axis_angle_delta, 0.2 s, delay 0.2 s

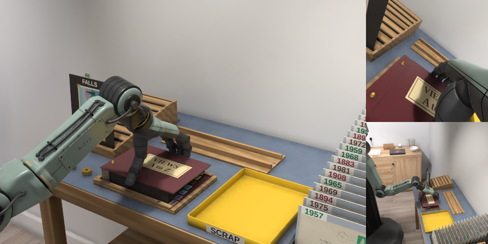R 503 308 41, 0 1 -100, 70 71 0, 115, tips 19 -33 136, 28 144 138, 5 143 140, -16 143 135. Base. Camera 394 -822 666, 14 90 -41, 99 -17 -2

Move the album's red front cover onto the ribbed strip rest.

position: -0.1 0.0 -0.2; rotation: -0.58 0.81 -0.11 0.2; thumb: 0.0 0.3 0.1; index: 0.0 -0.4 0.1; middle: 0.0 -0.2 -0.1; ring: 0.0 -0.1 0.0
base: 0.0 0.0 0.0
